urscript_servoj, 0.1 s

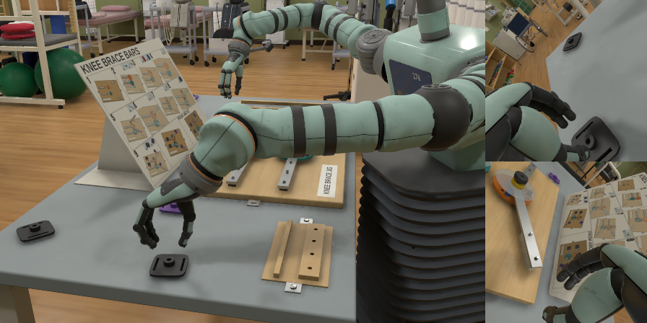R joints 81 104 -62 112 131 -57 -3, 521 -327 107, 0 1 -100, 73 68 1, 31, tips 13 18 104, 20 61 105, 5 61 105. L joints 94 65 -75 55 113 -56 11, 748 356 51, 3 -1 -100, -97 24 -3, 31, tips 13 -17 104, 20 -61 105, 5 -62 105. Torso joints 119. Base. Camera 759 996 432, -18 -91 -37, -98 20 -1
servoj([1.4223, 1.8188, -1.0789, 1.9515, 2.2812, -0.9989, -0.0521]) # right
rq_move(157) # right
set_thumb([0.013, 0.018, 0.104]) # right
set_index([0.020, 0.061, 0.105]) # right
set_middle([0.005, 0.061, 0.105]) # right
servoj([1.6471, 1.1297, -1.3084, 0.9639, 1.9747, -0.9719, 0.1953]) # left
rq_move(156) # left
set_thumb([0.013, -0.017, 0.104]) # left
set_index([0.020, -0.061, 0.105]) # left
set_middle([0.005, -0.062, 0.105]) # left
set_torso([0.119])
set_base([0.000, 0.000, 0.0000])

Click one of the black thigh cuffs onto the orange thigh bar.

servoj([1.4013, 1.8359, -1.0832, 1.8519, 2.2581, -1.0003, -0.0097]) # right
set_thumb([0.012, 0.018, 0.104]) # right
set_middle([0.005, 0.061, 0.106]) # right
servoj([1.6468, 1.1297, -1.3084, 0.9637, 1.9738, -0.9706, 0.1950]) # left
rq_move(157) # left
set_thumb([0.013, -0.018, 0.104]) # left
set_index([0.020, -0.060, 0.105]) # left
set_middle([0.005, -0.061, 0.105]) # left
set_base([0.000, 0.000, 0.0002])
